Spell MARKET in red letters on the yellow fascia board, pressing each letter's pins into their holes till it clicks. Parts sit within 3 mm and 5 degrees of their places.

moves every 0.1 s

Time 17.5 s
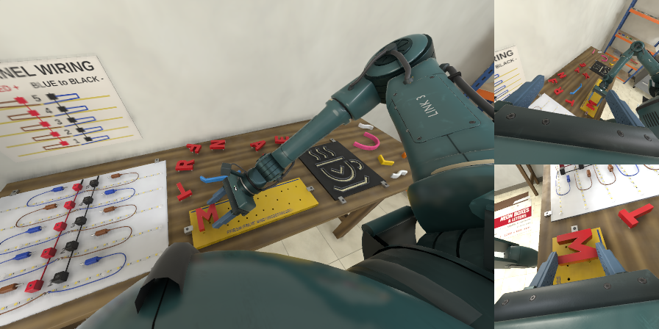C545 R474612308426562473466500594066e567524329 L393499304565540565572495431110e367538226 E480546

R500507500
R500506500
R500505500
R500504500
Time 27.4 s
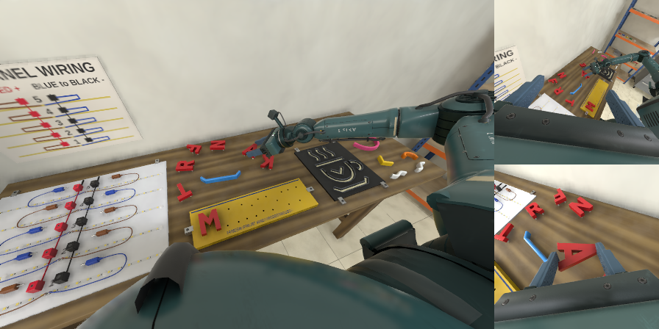C545 R504604371429562533542500591066e601540315 L393500304565540565572495431110e367539225 E480546

R485500453500481500500
R485500453500481500500
R485501453500481500500
R486502454500481500500
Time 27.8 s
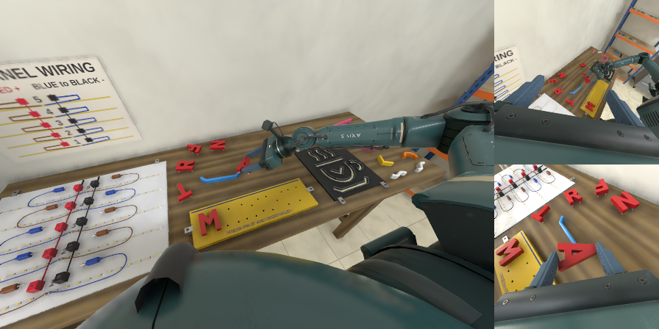C545 R498604351422562513516499599066e603544312 L393500304565540565572495431110e367539225 E480546

R486503454500481500500
R486503454500481500500
R487503454499481500500e492504506
R488505455499481500500
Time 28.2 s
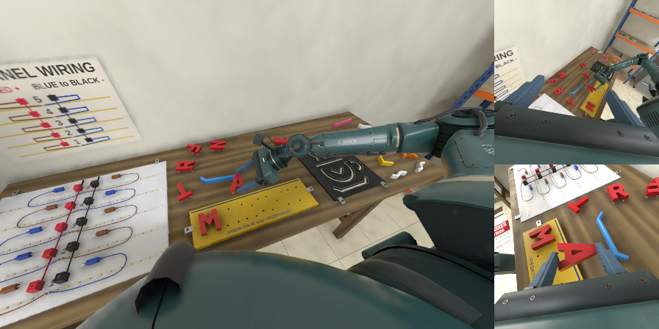C545 R492605332422562491488499599066e602546313 L393500304565540565572495431110e367539225 E480546

R488506456500482500500
R490508462500486500500
R492511470500491500500
R495515482500496500500
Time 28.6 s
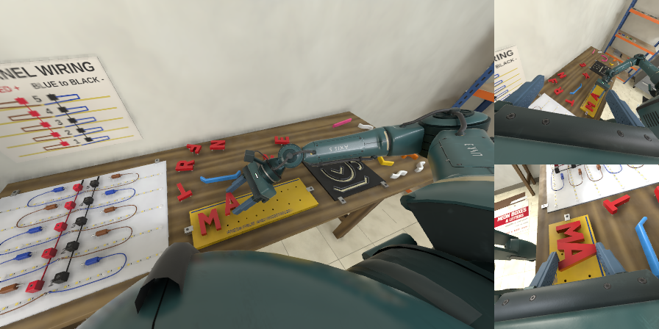C545 R488609315426562475467499595066e598549316 L393500304565540565572495431110e367539226 E480546

R497517490
R499512496
hold
hold
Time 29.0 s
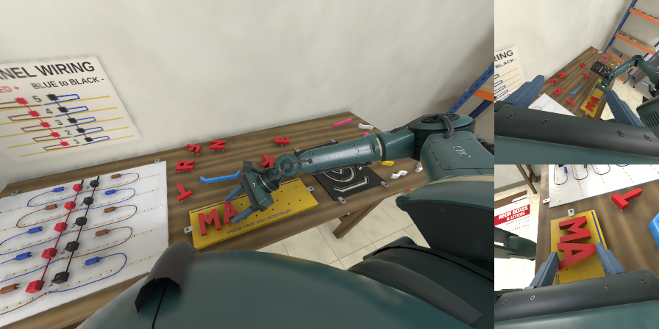C545 R487614313426562474466499594066e596551317 L393500304565540565572495431110e367539226 E480546

hold
R501502500
R501504500500499501500
R500506500
R500506500
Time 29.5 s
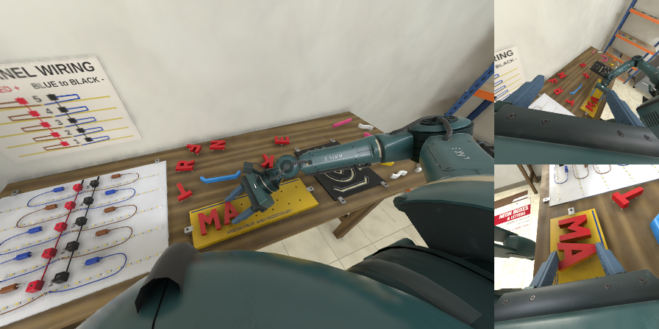C545 R487615313426561473465499594066e596552317 L393500304565540565572495431110e367539226 E480546

R500506500
R500507500
hold
R500502500
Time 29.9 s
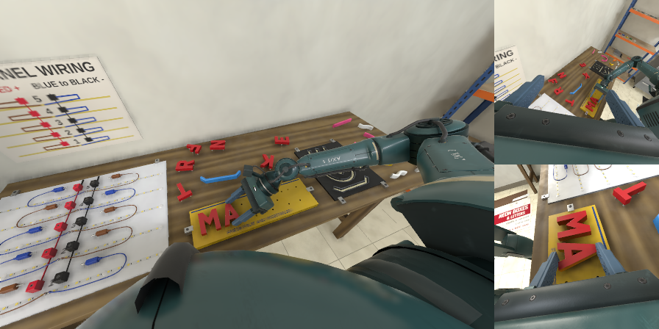C545 R487618313426561473465499594066e596554317 L393500304565540565572495431110e367539226 E480546

hold
hold
R499505500500500499500
R499511500
R498513499501500498500
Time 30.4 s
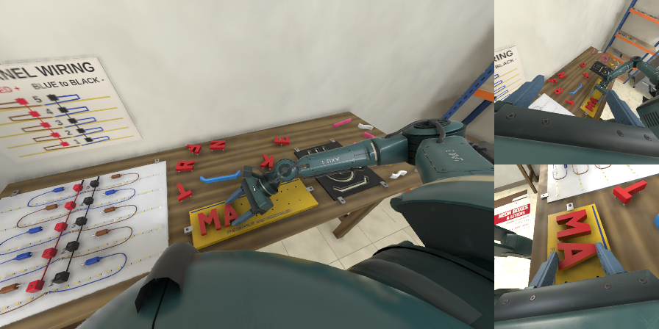C545 R486619313426561474466499594066e595554317 L393499304565540565572495431110e367539226 E480546

R498516499501499497500
R498516499
R498513499500499497500
hold
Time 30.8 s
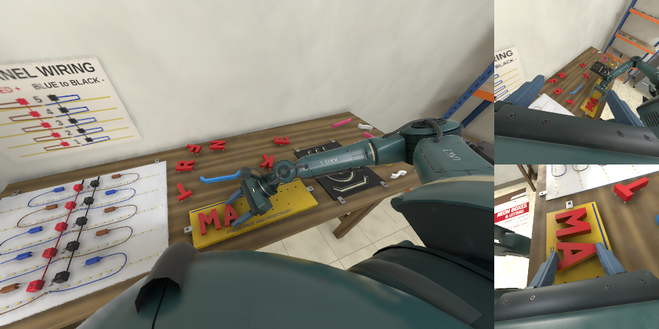C545 R486620313427563474466499594066e594554318 L393500304565540565572495431110e367539226 E480546

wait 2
R499507500500499499500
R500502500500499500500
R500499500
R500497500
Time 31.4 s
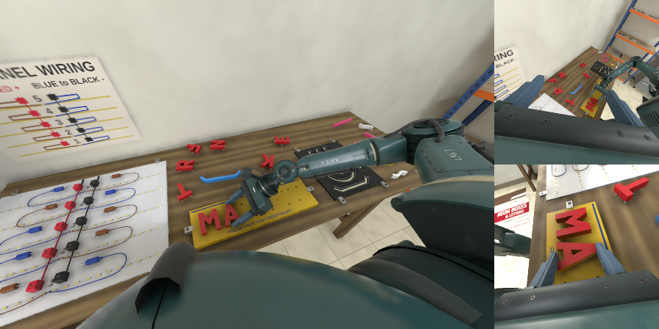C545 R487619312427563474466499594066e595554317 L393500304565540565572495431110e367539226 E480546

R500496500
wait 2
R500498500
R500500500
hold
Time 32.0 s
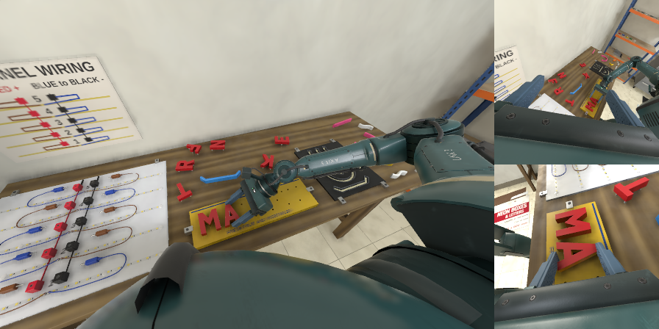C545 R487620312427563474466499594066e595554317 L393499304565540565572495431110e367539226 E480546

R500500500500500500511
hold
hold
hold
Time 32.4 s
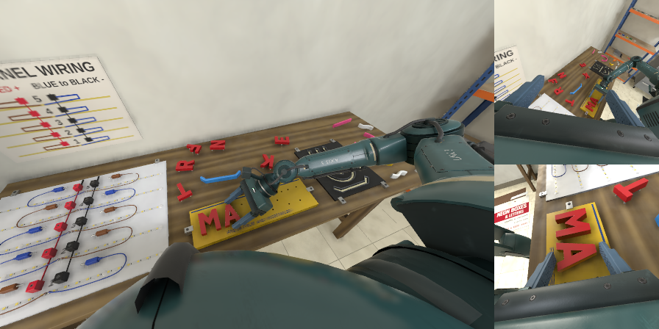C545 R487619313427563474466499594077e595554317 L393500304565540565572495431110e367539226 E480546

hold
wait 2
R500490500e501492501 L505512506500497501469
R501478501e504486500 L511526513499494501500
R503469505500504500500e509481497 L516537518499492501500
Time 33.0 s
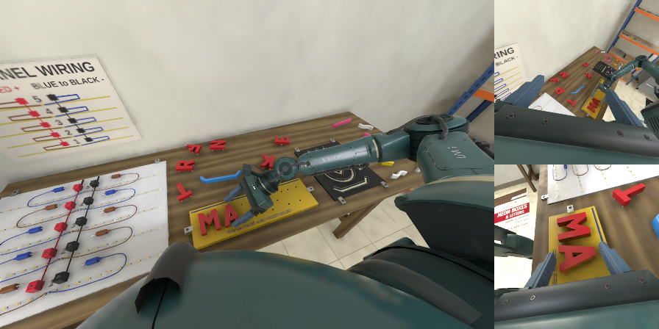C545 R487615313427563474466499594077e596551317 L395505307562541567575495434110e367541223 E480546

R506466510499509501500 L517542520499490502500
R512464518499513501500 L519545522498490502500
R518466525499515501500 L519544522498490502500
R524477533499516501500 L519545521498490502500
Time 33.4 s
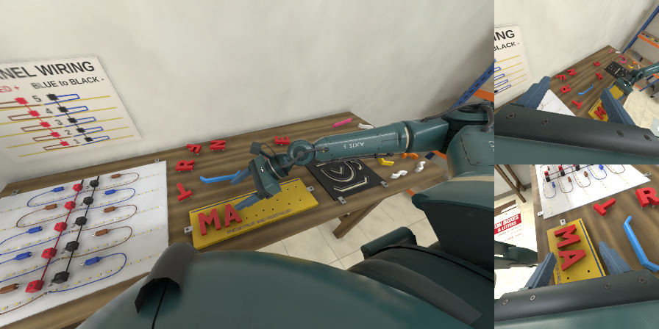C545 R492600320422562487483499598077e604543312 L403523316550544575584496446086e367546217 E480546

R529488540500516501500 L519545521498489502500
R533496543500515500500 L518545522498489502500
R533500542500515501500 L518545522498490502500e501508508
R532503541500515501500 L518545521498490501500
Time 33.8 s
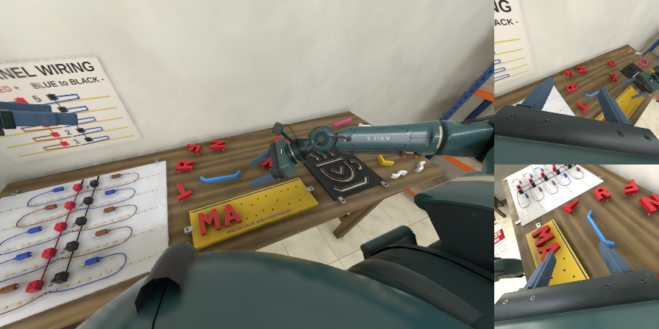C545 R505597337421561505506500600077e613542302 L411543326537548580592497460079e367549218 E480546

R530503539500515501500 L518544521498489501500
R525502532500512500500 L519546521498489502500
R518502523500508500500 L519545522498489502500
R509502512500504500500 L518544521498489501500
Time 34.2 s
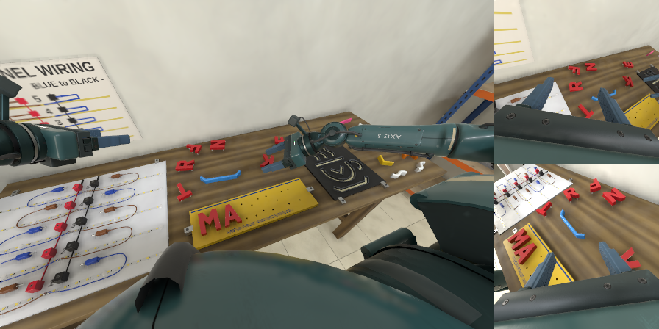C545 R516598351422560518523500597077e616542298 L419562335523551583597498475079e370557228 E480546

R503501504500502500500 L517545521497489501500
L517544521497489502500
L518545521498489502500
L518544521498489501500
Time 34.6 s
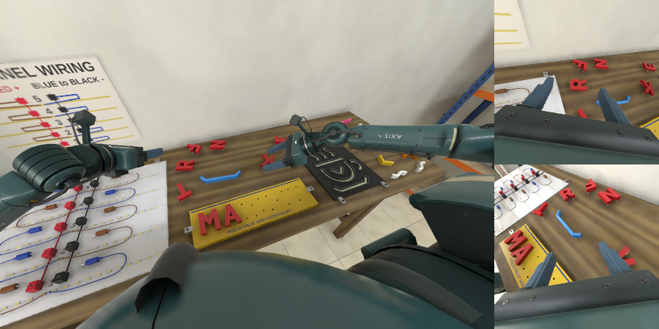C545 R517598352422560519525500597077e616542298 L427582344509554583600499490079e378570240 E480546

L517544520498489501500
L517544520498490501500e528525524
L518542519497490500500e521509526
L515534515498492500500e506479531
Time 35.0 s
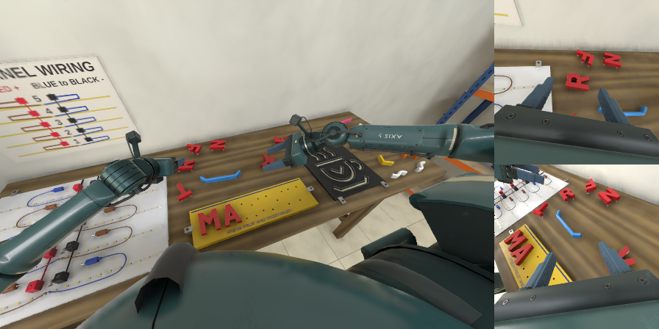C545 R517598352422560519524500597077e616542298 L435601352496558581600499506079e389580251 E480546

L511525512499494501500e497458533
L503515506499496501500e497465523
L500506502e499483510
hold
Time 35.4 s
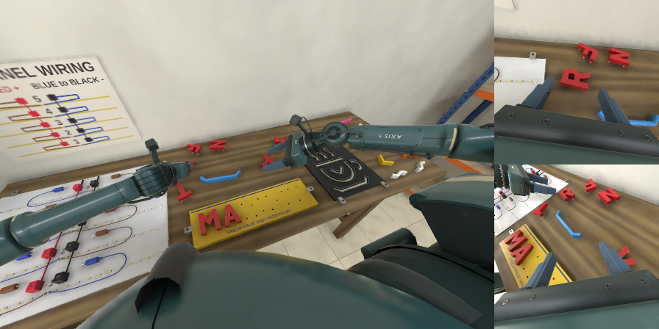C545 R517598352422560519524500597077e616542298 L438608356490558581599501512079e388568261 E480546

hold
L499507511499501499500
L498513521499503499500
L497517524
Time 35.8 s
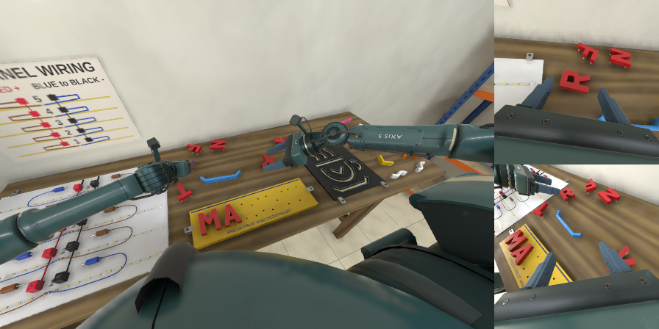C545 R517598352422560519524500597077e616542298 L438611360492559580599500510079e390568263 E480546

L497516520500503500500
L498515514
L499514508e506502505
L501514504e503493508
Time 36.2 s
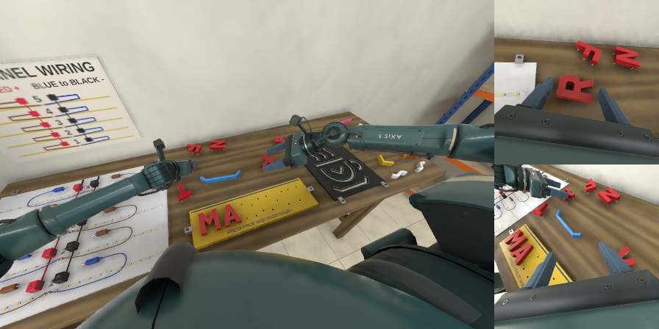C545 R517598352422560519524500597077e616542298 L437618367494559580600500507079e393570265 E480546

L500512501e501486509
L499508500e500489506
hold
hold
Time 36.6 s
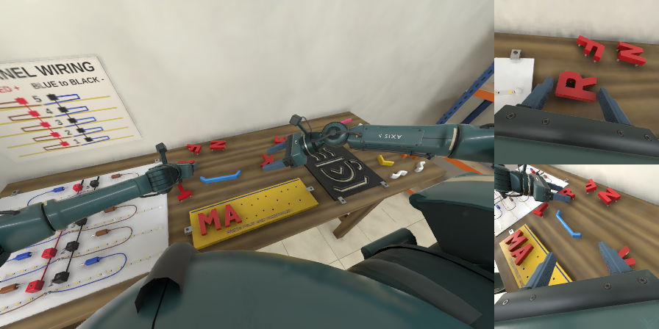C545 R517598352422560519524500597077e616542298 L437621367494559580600500507079e394566268 E480546

hold
hold
L500500500500500500460
L500500500500500500460
L500500500500500500460
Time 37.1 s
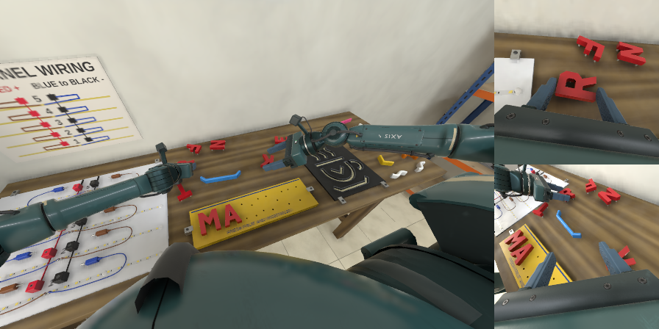C545 R517598352422560519524500597077e616542298 L437621367494559580600500507067e394566268 E480546

L500500500500500500460
L500500500500500500490
L500500500500500500490
L500500500500500500490
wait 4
L500489500
L501479499500502500500
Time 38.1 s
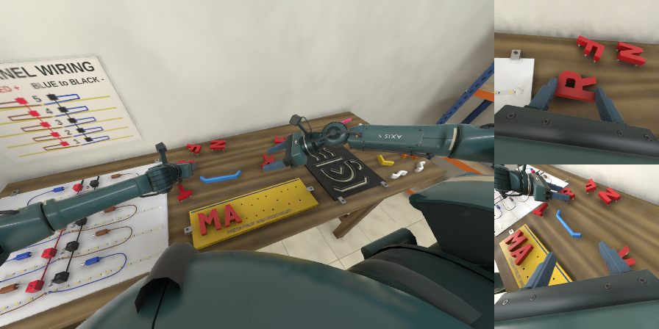C545 R517598352422560519524500597077e616542297 L437619367494559580600500507066e393565268 E480546

L504472498500507500500
L509472495500512500500
L518477488500516500500e487477495
L527483481500518500500
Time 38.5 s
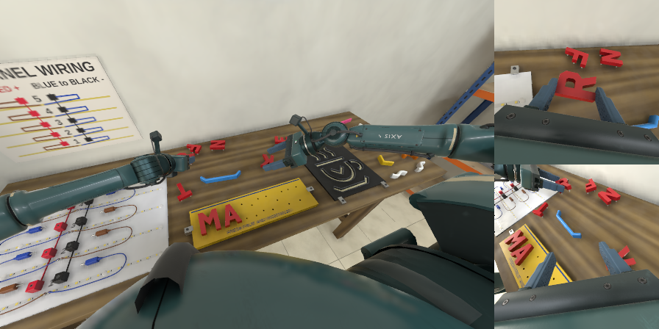C545 R517598352422560519524500597077e616542298 L441608364507559580600500492066e388557266 E480546

L531489477500519500500
L533494476500519500500
L533497476500519500500
L533498476499518499500e498490500
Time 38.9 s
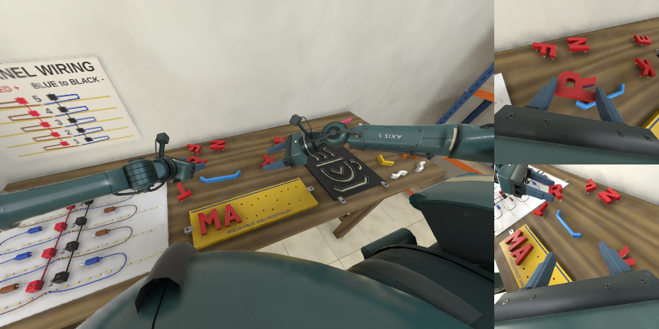C545 R517598352422560519524500597077e616542298 L455605354529559576593500464066e385553264 E480546

L532499475499518500500e499487502
L533500475500518500500e501488504
L533500475500519500500
L533500474500519500500
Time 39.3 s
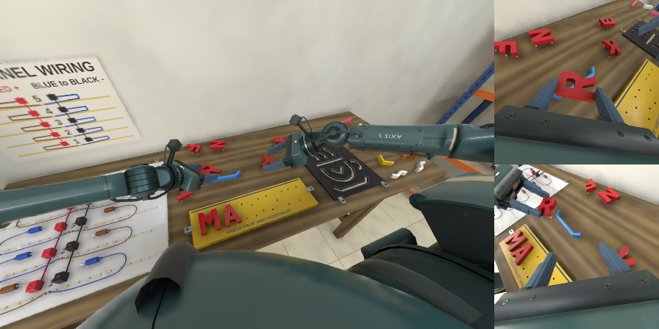C545 R517598352422560519524500597077e616542298 L469604343547559565581500441066e385548265 E480546

L532501474500518500500
L532502473500519500500e509481512
L531503474500519500500e514478516
L532503474499518500500
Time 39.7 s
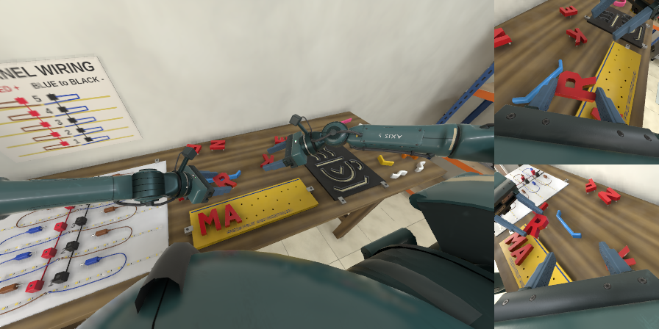C545 R517598352422560519524500597077e616542298 L482605332563559550561501421066e389541270 E480546

L531504474499518500500
L530504475500518500500
L527506477500515500500
L522509480500511500500
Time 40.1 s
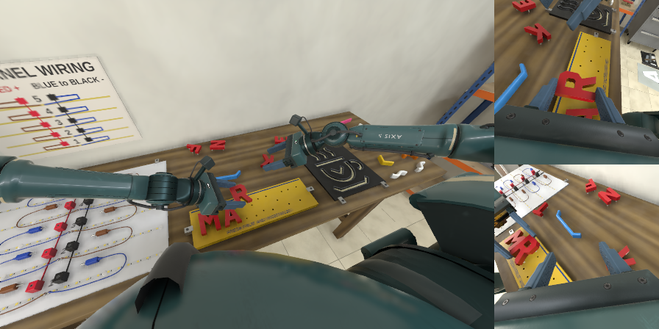C545 R517598352422560519524500597077e616542298 L495607322574560532540501408066e397534277 E480546

L515513486500506500500
L510515492
L505510496
L501503499500500500500
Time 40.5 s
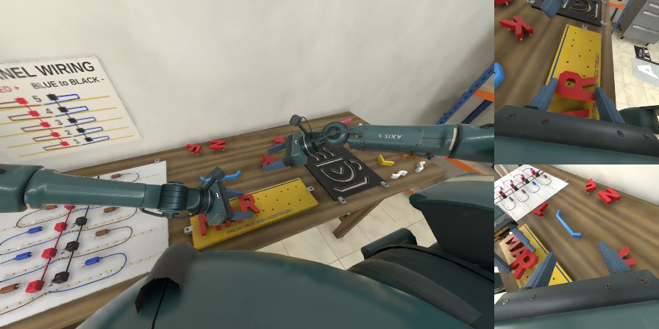C545 R517598352422560519524500597077e616542298 L500613317575560528535500406066e399540278 E480546

hold
hold
L501504501
L502508502500501499500
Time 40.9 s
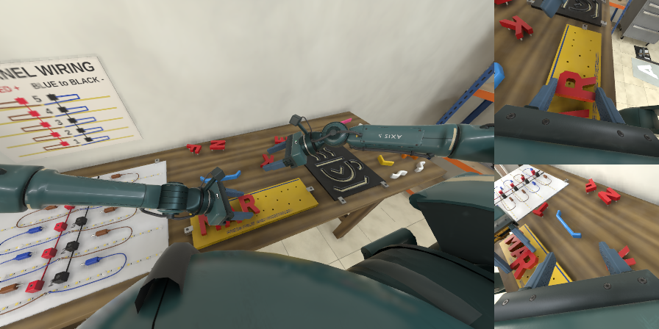C545 R517598352422560519524500597077e616542298 L500613317575560528535500406066e400540279 E480546

L501508501
L500505500
L500504500
L500505500
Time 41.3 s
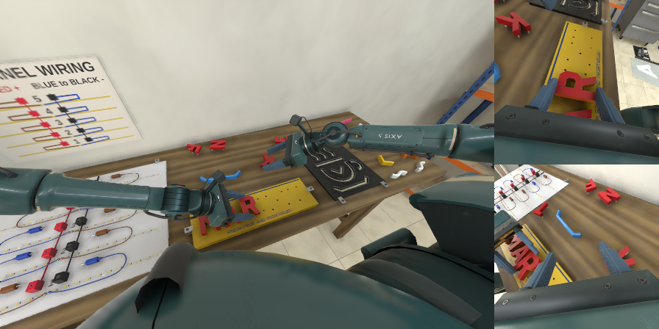C545 R517598352422560519524500597077e616542298 L501616318576559527534500406066e400542279 E480546

L500506500
L500505500
L500504500
hold
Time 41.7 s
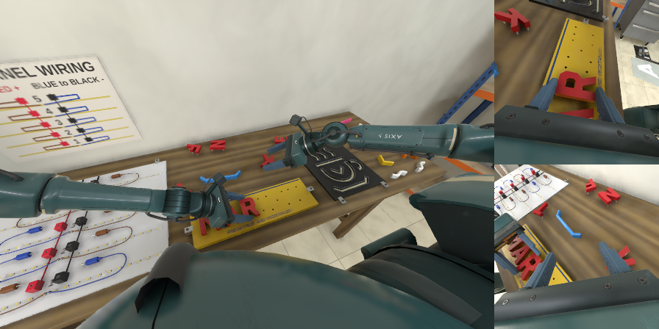C545 R517598352422560519524500597077e616542298 L501618318576559528534500406066e400544279 E480546

hold
hold
L501505500499500501500
L501510500499500502500
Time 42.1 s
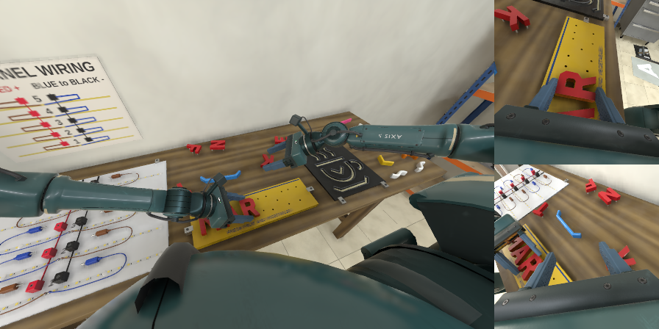C545 R517598352422560519524500597077e616542298 L501619318576559527534500406066e401544280 E480546

L502512501499500503500
L502516501498500504500
L502516501
hold
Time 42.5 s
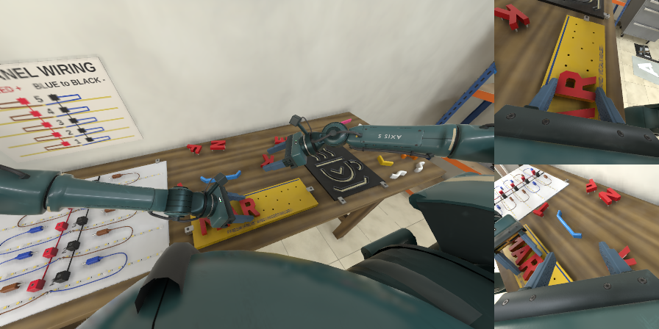C545 R517598352422560520524500597077e616542298 L501619318575560527534500406066e402543281 E480546

hold
hold
L501508501499500501500
L500502500500500500500
L500499500
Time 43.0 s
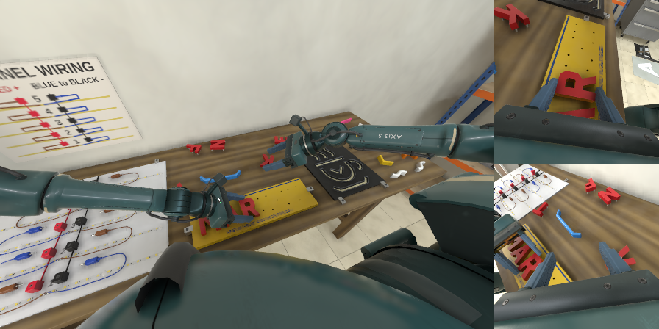C545 R517598352422560519524500597077e616542298 L500619318575560527534500406066e401543280 E480546

L500497500
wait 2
L500499500
L500500500
hold
L500501500500500500511
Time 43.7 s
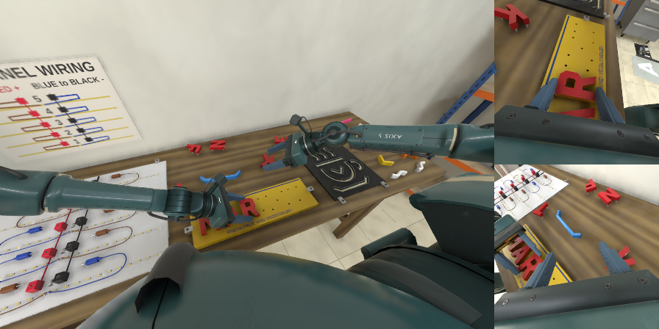C545 R517598352422560519524500597077e616542298 L501619318575560527534500406066e401543280 E480546

hold
hold
hold
hold
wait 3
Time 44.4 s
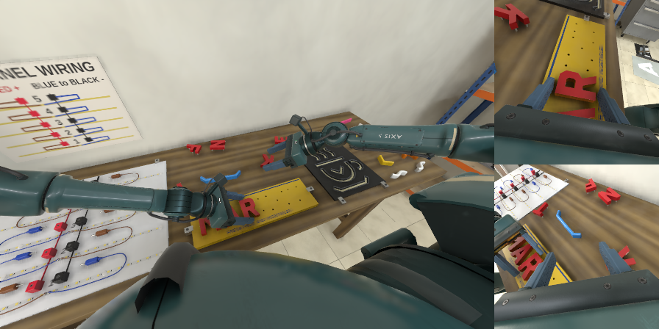C545 R517598352422560519524500597077e616542298 L500619318575560527534500406077e401544280 E480546

hold
hold
Le498506498
Le494510495
Le494514494
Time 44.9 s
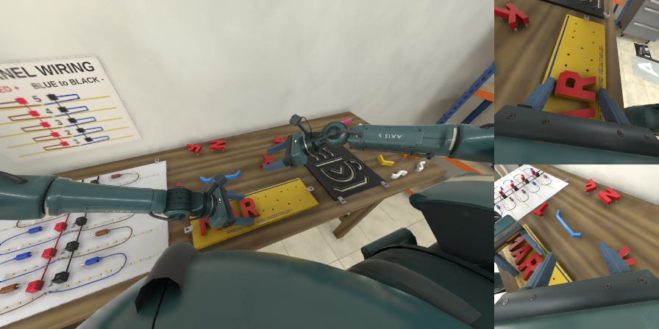C545 R517598352422560519524500597077e616542298 L501619318575560527534500406077e400546279 E480546

Le492516492
L500500500e492522490
Le490528486
Le491534483
